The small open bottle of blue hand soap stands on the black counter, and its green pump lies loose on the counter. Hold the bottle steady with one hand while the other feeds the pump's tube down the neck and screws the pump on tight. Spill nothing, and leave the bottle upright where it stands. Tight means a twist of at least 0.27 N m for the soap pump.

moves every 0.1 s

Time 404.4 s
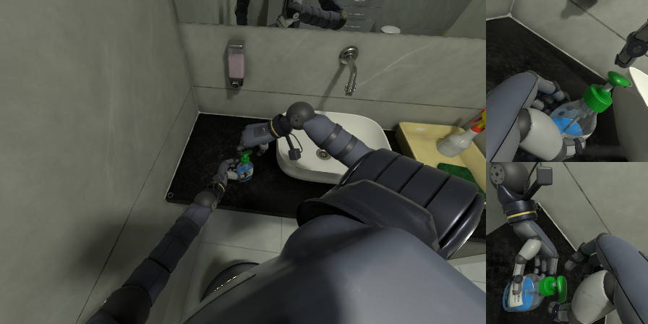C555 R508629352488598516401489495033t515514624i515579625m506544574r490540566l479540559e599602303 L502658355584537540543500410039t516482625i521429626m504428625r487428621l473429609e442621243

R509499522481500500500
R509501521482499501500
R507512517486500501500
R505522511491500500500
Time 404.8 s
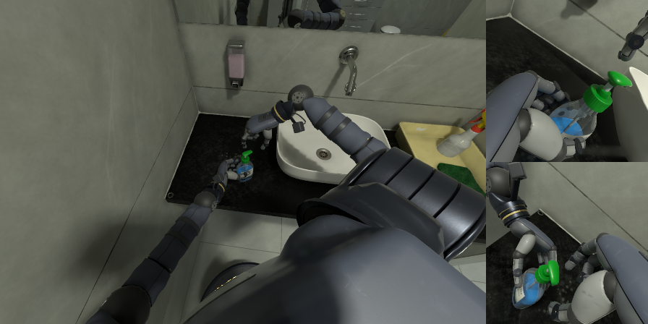C555 R512631360487599491401487498033t515514624i515579625m506544574r490540566l479540559e595600312 L502658355584537540543500410039t516482625i521429626m504428625r487429621l473429609e442621243

R507517504
R510506499499500500500
R513501493
R513500488
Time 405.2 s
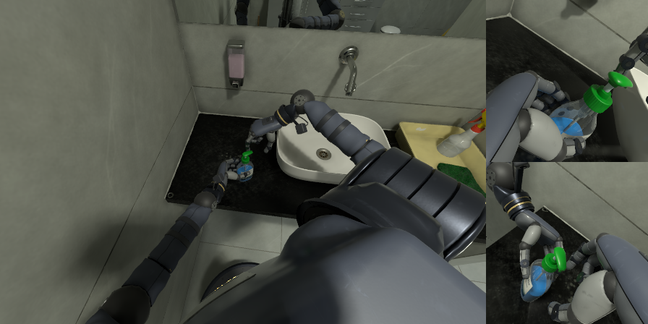C555 R516635360487598487401487498033t515514624i514580625m506544574r490540566l479540559e596600310 L502658355584537540543500410039t516482625i521429626m504428625r487428621l473429609e442621243

R509500484
R504500482i501498500
R498501482
R493501483
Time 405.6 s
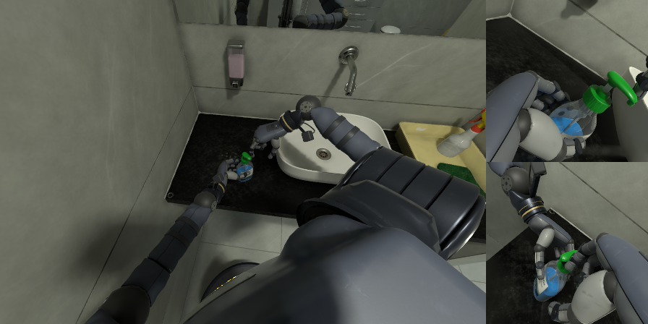C555 R518635353487598487401487498032t515514624i515578625m506544574r490540566l479540559e600600304 L502658355584537540543500410039t516482625i521429626m504428625r487428621l473429609e442621243

R487501487i501501500
R483500491i501502500
R482500497
R481500502i500504500
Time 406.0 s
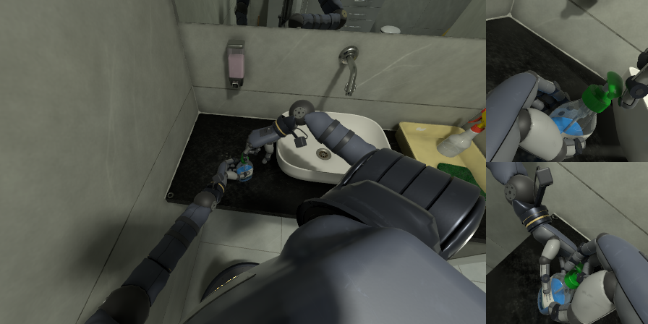C555 R513636348488598487401487498031t515514624i516576625m506544574r490540566l479540559e598602305 L502658355584537540543500410039t516482625i521429626m504428625r487428621l473429609e442621243

R483500508
R486500513i499505501
R492500517
R497500518
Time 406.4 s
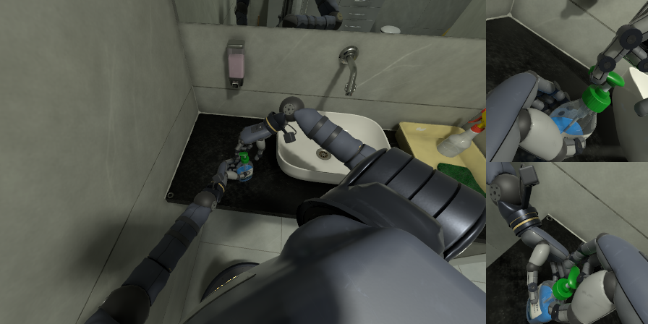C555 R506636353488598487401487498033t515514624i516581626m506544574r490540566l479540559e593603310 L502658355584537540543500410039t516482625i521429626m504428625r487428621l473429609e442620243

R503500518
R508500517
R513500513i499499499
R517500509i499498499
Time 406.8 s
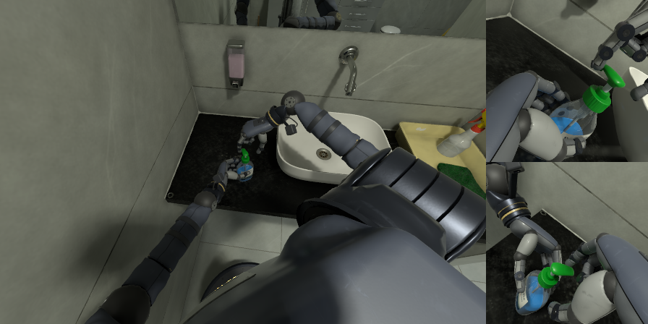C555 R509636360487598487401487498035t515514624i515583626m506544574r490540566l479540559e592602313 L502658355584537540543500410039t516482625i521429626m504428625r487429621l473429609e442620243

R518501503i499497499
R518501497i500496500
R516500491i500495500
R513500487i501494500
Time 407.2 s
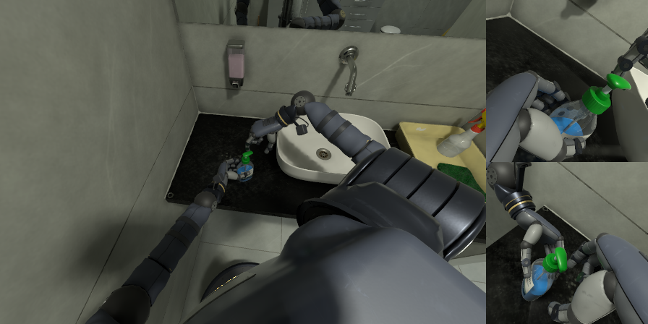C555 R516636359487598487401487498034t515514624i514582625m506544574r490540566l479540559e596600309 L502658355584537540543500410039t516482625i521429626m504428625r487428621l473429609e442621243

R508501488
R504501491
R501501495
hold
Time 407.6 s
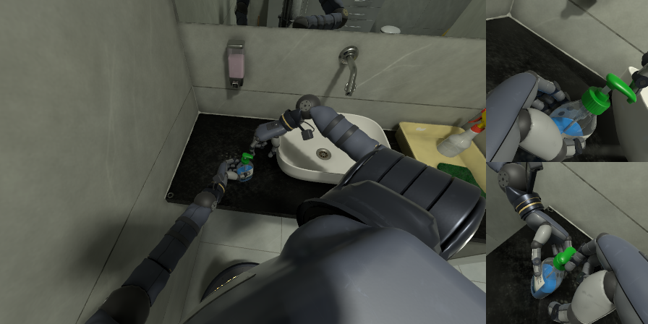C555 R519636356487598487401487499032t515514624i514577625m506544574r490540566l479540559e599600306 L502658355584537540543500410039t516482625i521430626m504428625r487428621l473429609e442621243

Ri501500500
hold
R499499500t500502500i501499500
R498491503t500505500i501495500
R497483507499500500500t501511499i502490499m500500497r500500497l500500498
R496482508495504501500t500501500i500502500m500499500r499500500l500499500
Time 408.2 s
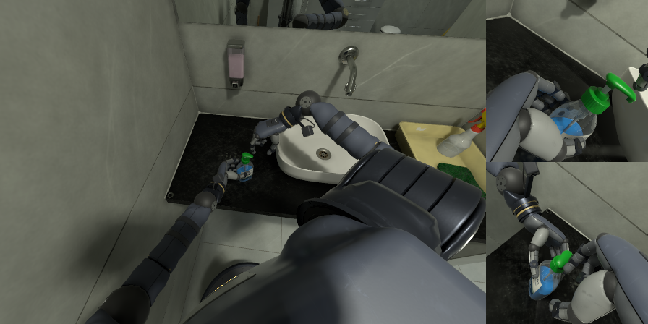C555 R518632357487598487401487499023t515519624i516572625m506544573r490540565l479540559e599599308 L502658355584537540543500410039t516482625i521429626m504428625r487428621l473429609e442621243

R496487506489507503500t500497500m500500501r500500501
R495493505486509504500
R495498505486510504500
R495500505486510503500
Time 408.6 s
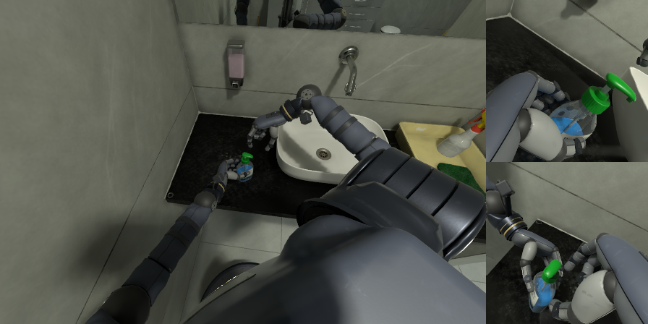C555 R516629358481594473402484512028t515517624i515577625m506544574r490540566l478539559e596599310 L502658355584537540543500410039t516482625i521429626m504428625r487428621l473429609e442621243

R495501504486510503500
R495501504486510504500
R495501505486511504500
R495501505486511504500
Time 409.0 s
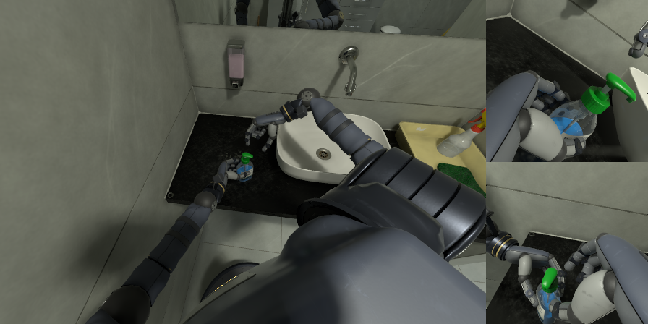C555 R513628360469584456407483532029t515516624i515577625m506544574r490540566l478539559e594602310 L502658355584537540543500410039t516482625i521429626m504428625r487428621l473429609e442621243

R495503504486510504500
R496505503486510504500
R497508502486510503500
R498513501486510503500
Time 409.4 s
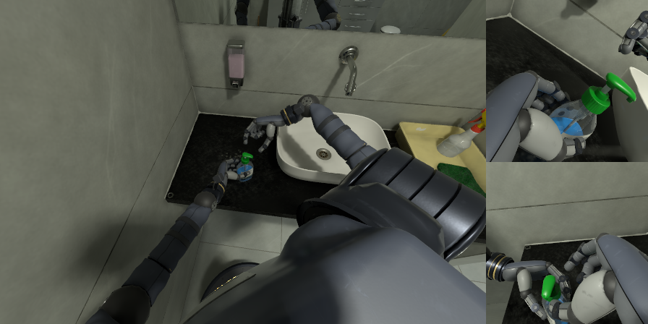C555 R511630361459573446413486548029t515516624i515577625m506544574r490540566l478539559e592605309 L502658355584537540543500410039t516482625i521429626m504428625r487429621l473429609e442621243

R499516501486510504500
R499519500486510504500
R499521499486510504500
R495522493487510503500
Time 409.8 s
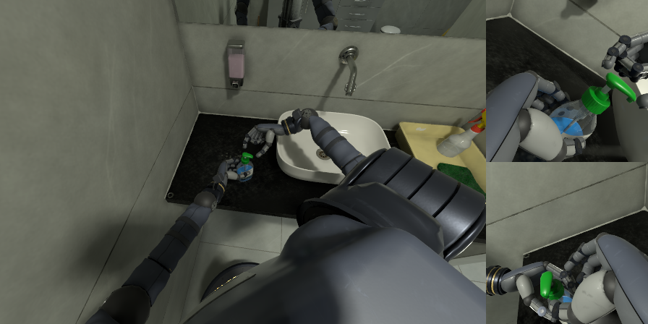C555 R510636361446558439422493562029t515516624i515577625m506544574r490540566l478539559e589610304 L502658355584537540543500410039t516482625i521429626m504428625r487428621l473429609e442621243

R490521489488509503500
R487515487493505502500
R488508489
R493503494
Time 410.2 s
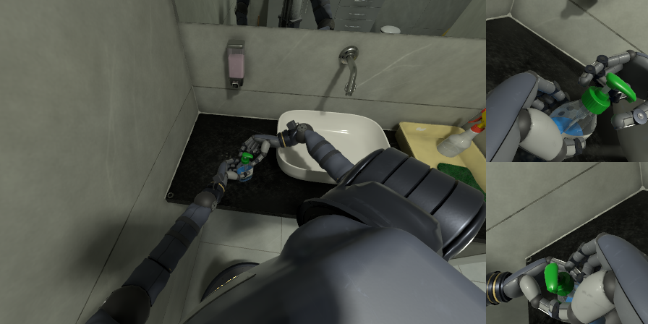C555 R506643356438547437429500570029t515516624i515577625m506544574r490540566l478539559e587614299 L502658355584537540543500410039t516482625i521429626m504428625r487428621l473429609e442621243

R498501498
hold
hold
R500500501t500505500i500497500 Lt500472493i499517496m500508499l500501500
R499500502t500506500i500496500 Lt501462487i499522493m500511497r501504499l500502500
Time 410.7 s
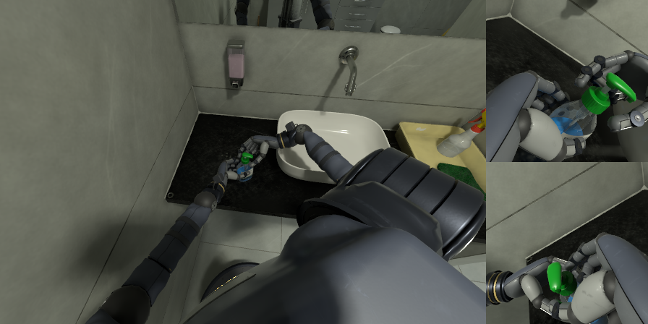C555 R505644355438547437429500570028t515517624i515576625m506544574r490540566l478539559e587614298 L502658355584537540543500410039t516482625i521429626m504428625r487428621l473429609e442621243

Ri500496500 Lt502461486i499523493
Rt500504500i500496500 Lt502460486i499524493m501512497l500502500
Rt500503500i500496500 Li499525492l500502500
Rt500503500
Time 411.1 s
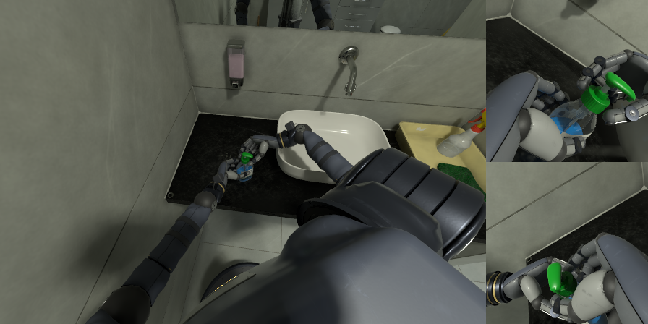C555 R504644355438547437429500570019t515523624i515571625m506544574r490540566l478539559e587614299 L502658355584537540543500410038t516481625i520429626m504428626r488428621l473432609e442621243

Rt500504500i500496500
Lm500512496l500502500
Rt500504500i500501500
Rt500506499i501494499
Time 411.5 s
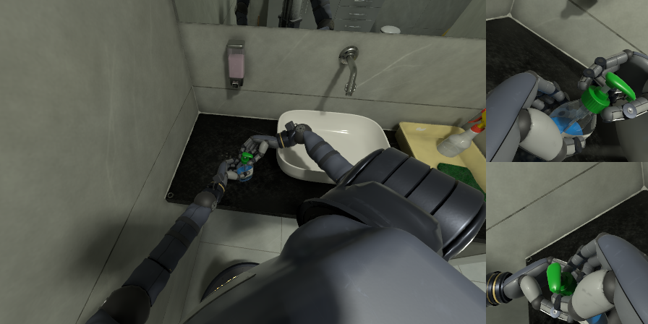C555 R504644355438547437429500570015t515527625i515570625m506544574r490540566l478539559e587614299 L502658355584537540543500410038t516481625i520429626m504428625r488428621l473434609e442621243

Rt502520494i503479494m500500497r500500497l501501498 Lr500504499l500502500
Rt503532487i505467487
Rt504535485i506465485m500500497r500500497l501501497
R500500500t504535484i506464484m500500497r500500497
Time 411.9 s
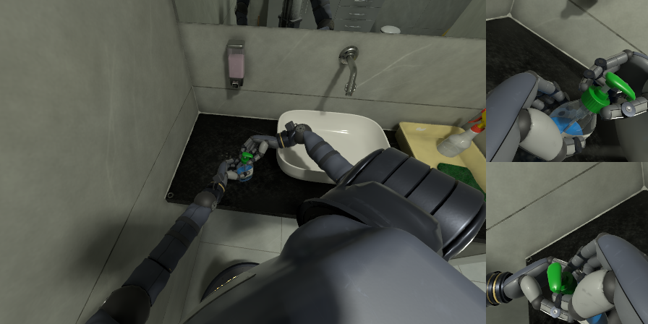C555 R504644355438547437429500570012t515529624i515567625m507544571r490540563l479540556e587614299 L502658355584537540543500410038t516481625i520429626m504428625r488429621l472436609e442621243

R500500500500501500500m500500497l500500498
R501501499500508500500m500500497r500500497l500500498
R502501498500515500500m500500497r500500497l500500498
R502500497500518500500
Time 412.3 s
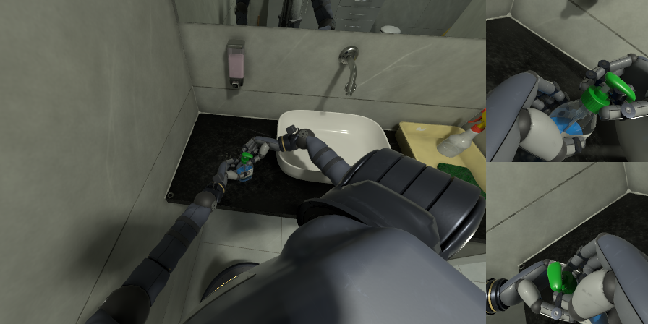C555 R505644355430547447440500580011t515530624i515568625m507544567r491540559l479540554e589615293 L502658355584537540543500410038t516481625i520429626m504428625r488428621l472436609e442621243

R502500498500519500500t504534485m500500497r500501497l500501498
R501501499500519500500
R501501499500519500500m500500497l500501498
R502501498500519500500m500501498r499501499l500501499
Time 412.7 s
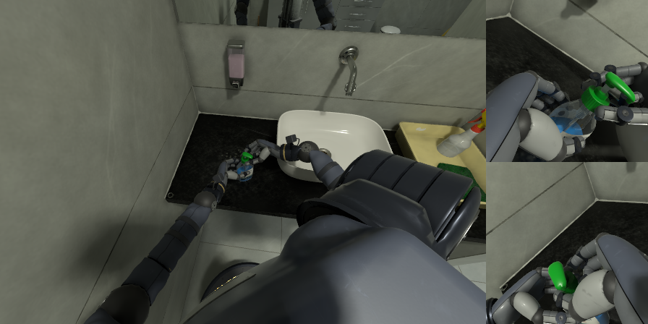C555 R504644355418547468464500593011t514530623i516568625m507544564r491541557l478541551e592616280 L502658355584537540543500410038t516481625i520429626m504428625r488428621l472435609e442620243

R502501498500519500500
R502501498500519500500 L499503500
R501501498500520500500r500502499
R501501498500520500500t507531486
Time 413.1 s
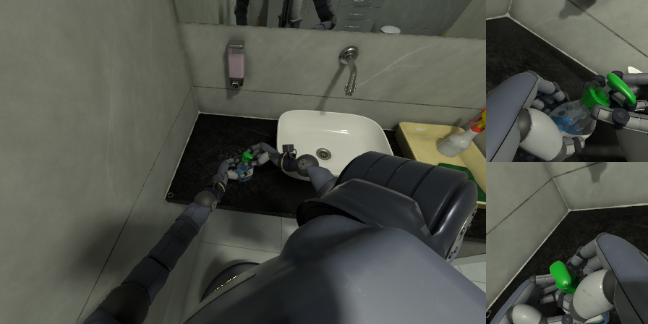C555 R504643354412547491490500600010t512532623i516569626m507545563r490543556l478542551e591617268 L503657355584537539542501409038t515481624i520429626m504428625r488428621l472435609e442620244

R501501499500518500500
R501501500500512500500
hold
Rt509530488
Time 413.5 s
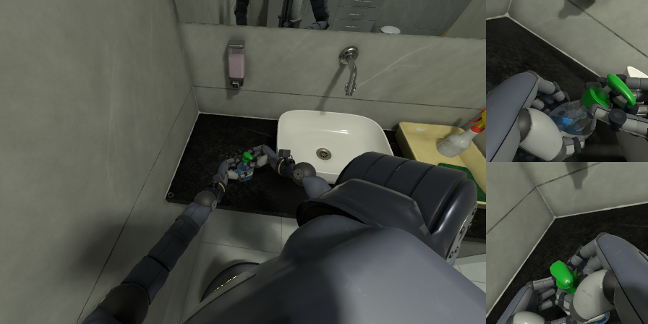C555 R504643354412547503503500600010t512532622i516569626m507545563r490543556l478542551e585620258 L503657355584537539542501409038t515481624i520429626m504428626r488427621l472435609e442620244

hold
Rt507523492i503471489
R502501502t502508498i501490498
Rt500500499i502501500
